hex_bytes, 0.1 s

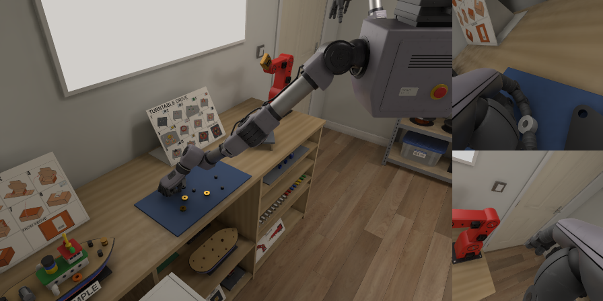R 519 247 1527, 0 100 0, -1 0 100, 96, tips 15 -12 123, 26 105 124, 5 106 125, -16 106 122, -40 102 103. L -241 884 1003, 0 100 0, 92 0 38, 8, tips 16 -29 107, 22 -61 109, 5 -44 71, -11 -40 63, -27 -38 57. Base. Camera 891, 0 54 84, 100 0 0

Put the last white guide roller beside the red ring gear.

80080080080080080000080080080080080080080080080080080080080080080080A80D7747FA80E7FFFFF8008008008008008008008008008008007F47FF8007EB800800800
